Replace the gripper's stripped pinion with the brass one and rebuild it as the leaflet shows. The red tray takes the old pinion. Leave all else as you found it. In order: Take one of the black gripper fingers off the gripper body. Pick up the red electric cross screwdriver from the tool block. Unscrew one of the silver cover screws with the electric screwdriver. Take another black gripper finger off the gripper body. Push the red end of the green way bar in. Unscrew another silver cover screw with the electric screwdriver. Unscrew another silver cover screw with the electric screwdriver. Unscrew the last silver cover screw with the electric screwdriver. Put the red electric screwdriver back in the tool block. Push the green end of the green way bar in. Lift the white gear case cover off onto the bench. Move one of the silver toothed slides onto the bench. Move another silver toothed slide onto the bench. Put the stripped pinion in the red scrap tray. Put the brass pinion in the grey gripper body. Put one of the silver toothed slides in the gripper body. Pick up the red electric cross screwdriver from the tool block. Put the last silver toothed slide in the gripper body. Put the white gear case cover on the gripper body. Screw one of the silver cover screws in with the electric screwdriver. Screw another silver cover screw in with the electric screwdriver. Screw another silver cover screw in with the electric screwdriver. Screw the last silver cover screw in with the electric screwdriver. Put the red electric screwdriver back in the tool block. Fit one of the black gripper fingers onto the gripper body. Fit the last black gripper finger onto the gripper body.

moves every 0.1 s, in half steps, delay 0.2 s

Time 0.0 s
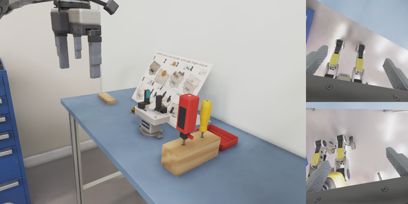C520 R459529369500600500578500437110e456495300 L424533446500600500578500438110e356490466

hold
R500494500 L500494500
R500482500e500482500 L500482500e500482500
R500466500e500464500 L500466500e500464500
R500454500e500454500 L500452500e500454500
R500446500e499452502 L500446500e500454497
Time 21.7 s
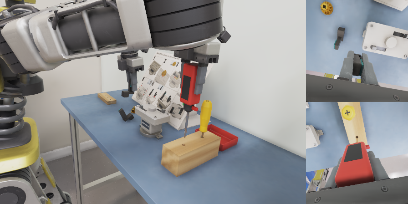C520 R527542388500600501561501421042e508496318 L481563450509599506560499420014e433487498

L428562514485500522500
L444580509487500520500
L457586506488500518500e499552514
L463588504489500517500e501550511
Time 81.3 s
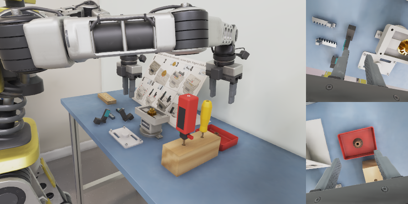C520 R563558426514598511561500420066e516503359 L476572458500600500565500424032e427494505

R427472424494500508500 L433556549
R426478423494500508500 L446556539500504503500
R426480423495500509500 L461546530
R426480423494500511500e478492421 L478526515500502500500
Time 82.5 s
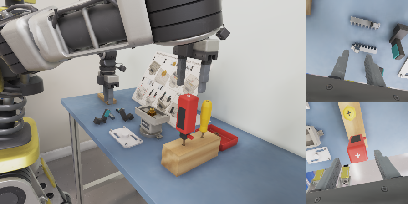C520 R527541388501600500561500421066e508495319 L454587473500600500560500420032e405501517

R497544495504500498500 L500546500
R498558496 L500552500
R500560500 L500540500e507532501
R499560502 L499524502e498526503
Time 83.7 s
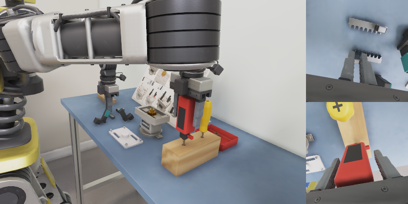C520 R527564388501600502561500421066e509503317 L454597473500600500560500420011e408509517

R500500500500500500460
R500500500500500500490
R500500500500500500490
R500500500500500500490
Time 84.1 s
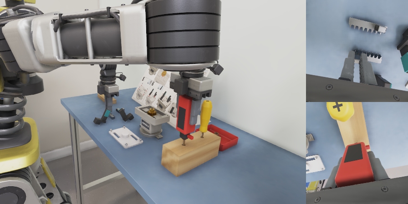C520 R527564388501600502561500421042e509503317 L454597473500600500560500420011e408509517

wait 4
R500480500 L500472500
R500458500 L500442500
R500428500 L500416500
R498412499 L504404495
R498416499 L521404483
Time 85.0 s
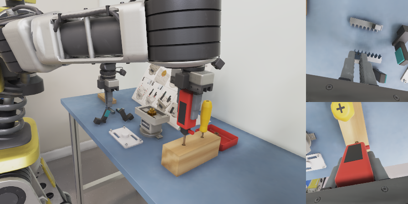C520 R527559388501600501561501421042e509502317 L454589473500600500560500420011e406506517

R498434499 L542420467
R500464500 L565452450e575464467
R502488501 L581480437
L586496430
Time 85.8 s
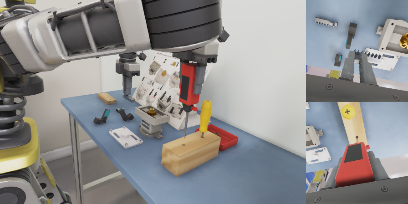C520 R527542387501600501561500421042e508497317 L479570454499600500560500420011e428495505

L555520457
L530512478
L509506495
L502500501
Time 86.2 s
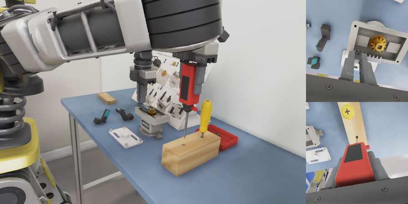C520 R527542387501600501561500421042e508497317 L492573443499600500560500420011e443498492

hold
hold
L502504501
L502510501
L500510500
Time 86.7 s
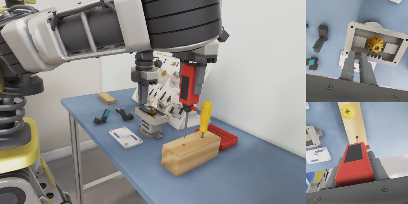C520 R527542387501600502561500421042e508497317 L493574443500600500560500420011e443499491

L500506500
L497504500
L496502499
L496500499
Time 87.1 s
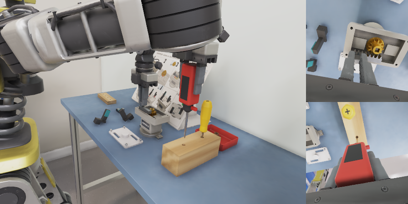C520 R527542387501600501561500421042e508497317 L494575443500600500560500420011e444500491

L497500500
L499504502
L499506502
L499506502
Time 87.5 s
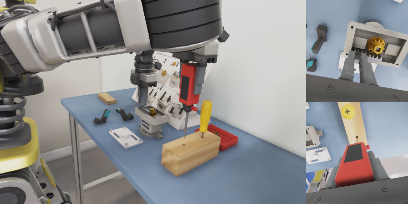C520 R527542387501600502561500421042e508497317 L493576443500600500560500420011e444500491

hold
hold
hold
L499504502
L499508502
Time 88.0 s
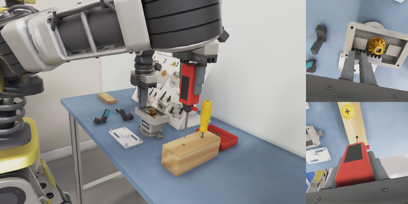C520 R527542387501600502561500421042e508497317 L493577443500600499560499420011e444501491

L500510500
L502508501502500501521
hold
L499502502500500500500
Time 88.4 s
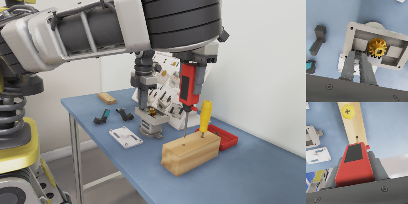C520 R527542387501600501561500421042e508497317 L493578443500600500560500420012e444502491

L498500499
hold
hold
hold
hold
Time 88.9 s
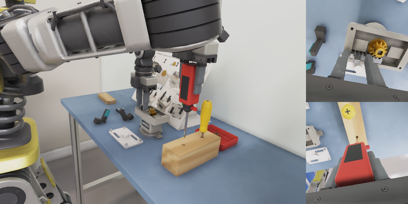C520 R527542387501600501561500421042e508497317 L493579443500600500560500420032e444502491

L500470500
L496442505e488464506
L479444532
L459466562
L446486580
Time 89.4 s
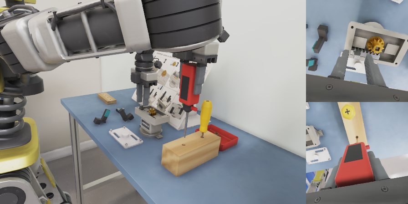C520 R527542387501600502561500421042e508497317 L493573443500600500560500420032e443498492

L444498586e426494561
L444516583e425502555
L448532579e430514549
L454556568
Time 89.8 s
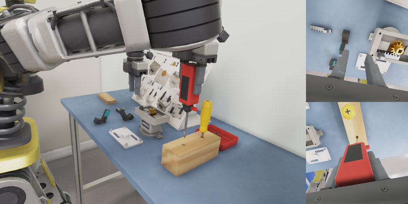C520 R527542387501600501561500421042e508497317 L483568459500600500560500420032e429495504

L464572555
L473570540
L480554528
L490530515
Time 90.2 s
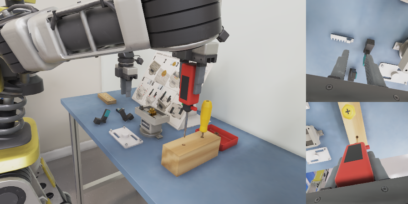C520 R527542387501600502561500421042e508497317 L473579473500600500560500420032e417501513

L496510505
hold
L500500500
L500504500
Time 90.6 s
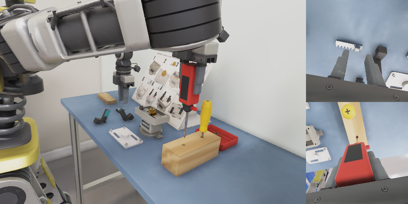C520 R527542387501600501561500421042e508497317 L470587477500600500560500420032e414505514

L500524500
L500544500e514516496
L500548500
L498540499
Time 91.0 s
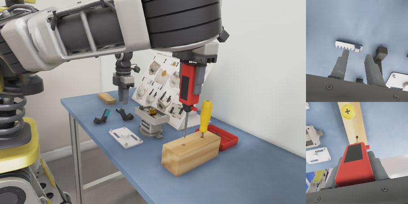C520 R527542387501600502561500421042e508497317 L470589477500600500560500420032e415506514

L498524499
hold
hold
L500498500501500498468
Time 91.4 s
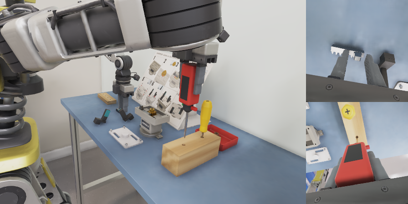C520 R527542387501600501561500421042e508497317 L470597477500600500560500420032e417510513

hold
hold
hold
hold
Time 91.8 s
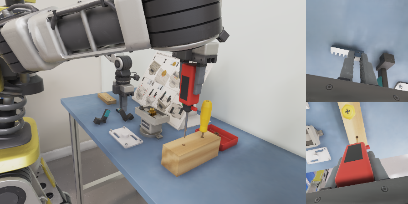C520 R527542387501600501561500421042e508497317 L470597477500600500560500420011e417509513

hold
L502474497
L508444493
L519422482
L529414470e520458485
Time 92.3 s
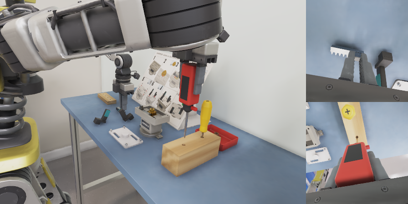C520 R527542387501600501561500421042e508497317 L470596477500600500560500420011e417509513

L538412461e531454477
L543414455e539458470
L552428447e551466461
L563446437e563474450
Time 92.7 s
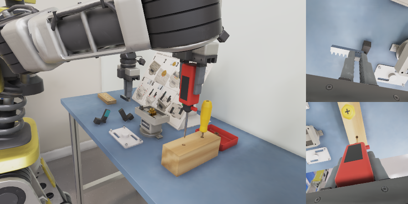C520 R527542387501600501561500421042e508497317 L477575470500600500560500420011e420500511

L572470429
L574488423
L574498423
L575502425
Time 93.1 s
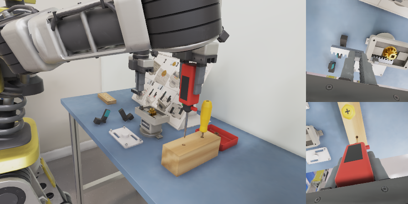C520 R527542387501600501561500421042e508497317 L491566456500600500560500420011e433495500

L575508425e563514415
L570516428
L551534449
L530546472
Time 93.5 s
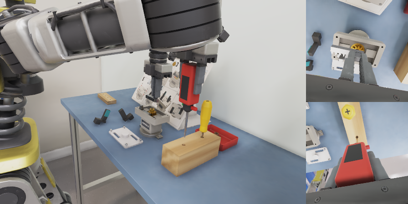C520 R527542387501600501561500421042e508497317 L506566442499600500560501420011e449498483

L512534492
hold
hold
hold
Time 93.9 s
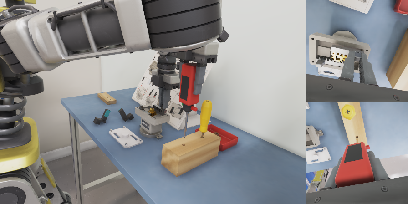C520 R527542387501600501561500421042e508497317 L513574434500600500560500420011e455504474

L499504502
L499508502
L499508502
L500506500
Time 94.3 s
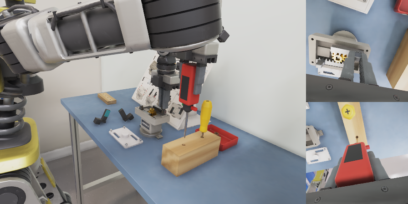C520 R527542387501600501561500421042e508497317 L513574434500600500560500420011e455504474

hold
L503502500
hold
L503500500
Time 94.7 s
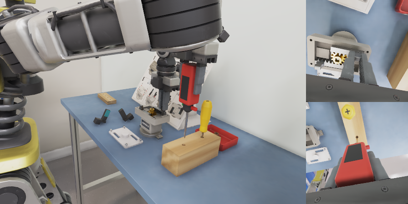C520 R527542387501600501561500421042e508497317 L513575434500600500560500420011e455505474

L502504501
L502506501
hold
hold
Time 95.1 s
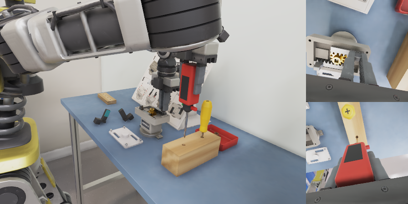C520 R527542387501600502561500421042e508497317 L513576434500600500560500420011e455505473

hold
L499504502
L499510502
L499510502
L500506500500500500521
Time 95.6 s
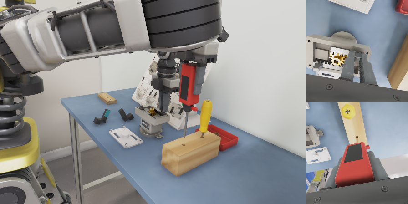C520 R527542387501600502561500421042e508497317 L513577434500600500560500420011e455506473

L500504500
hold
hold
hold
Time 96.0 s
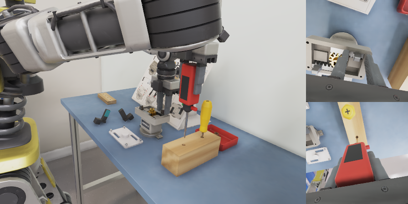C520 R527542387501600501561500421042e508497317 L513578434500600500560500420032e455507474

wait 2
L494470498500500500514
L484444495e493462509
L449454487e482452526
L412484479
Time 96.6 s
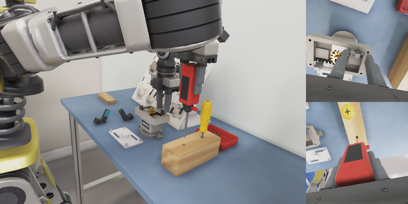C520 R527542387501600501561500421042e508497317 L512574434500600500560500420046e455506474

L396508476
L400524474
L413552477
L428572481499500502500e501518506
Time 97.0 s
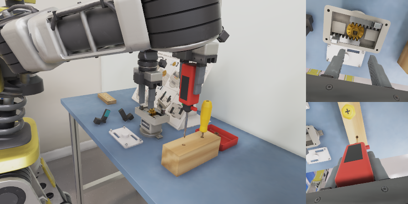C520 R527542387501600502561501421042e508497317 L494572429501600501560500420046e450498481

L447574486e506526499
L466562491e507530498
L481536495e504520498
L493512499
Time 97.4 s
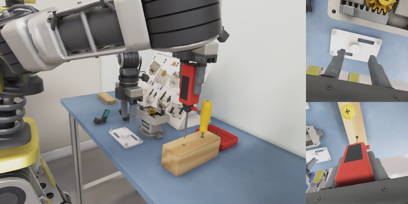C520 R527542387501600501561500421042e508497317 L482584426500600500560500420046e449501483

L500500500
hold
L500504500
L500526500
L500548500
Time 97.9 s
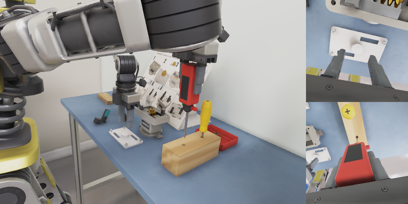C520 R527542387501600501561500421042e508497317 L479589425500600500560500420046e450503483

L500554500
L500544500
L499524502
hold
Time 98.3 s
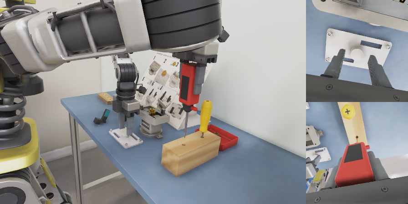C520 R527542387501600501561500421042e508497317 L479597425500600500560500420046e451509482

L500500500
L500500500500500500460
L500500500500500500460
L500500500500500500465
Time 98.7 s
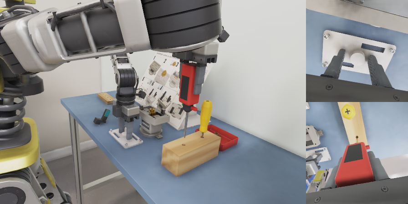C520 R527542387501600501561500421042e508497317 L479601425500600500560500420046e451511482

hold
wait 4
L500474500
L504448501e494466508
L509426505e491450508
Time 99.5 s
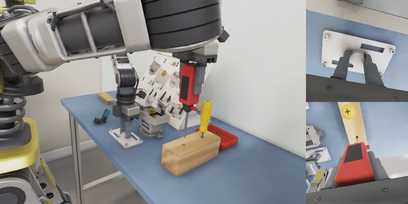C520 R527542387501600501561500421042e508497317 L479600425500600500560500420027e451511482

L514414508
L518404509
L523404513
L535412520
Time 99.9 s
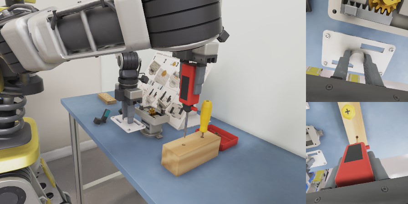C520 R527542387501600502561500421042e508497317 L482583426500600500560500420027e449502484

L548428526
L567464535e501494496
L574502541e512516489
L564528535e514528488
